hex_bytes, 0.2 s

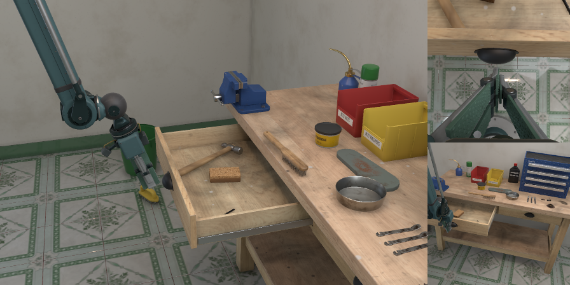R -225 879 1465, 30 95 8, 26 0 -97, 0. Camera 931, 0 45 89, 100 1 0

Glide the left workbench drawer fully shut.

891802836800800800FFF
